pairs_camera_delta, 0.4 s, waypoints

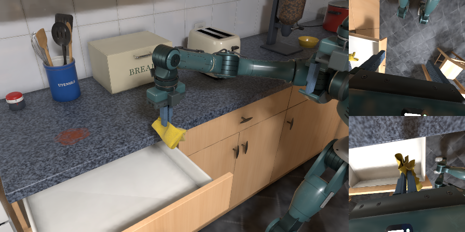R -25 17 888, -1 85 53, 76 -33 55, 5. L 350 -39 621, 1 84 54, 57 44 -69, 110. Camera 1503, -1 -84 -54

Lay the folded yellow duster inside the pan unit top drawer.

R: position x=-3 y=+66 z=-35 rotation rx=-0.2 ry=+4.7 rz=+1.1 grip=-1 | L: position x=+0 y=+0 z=+0
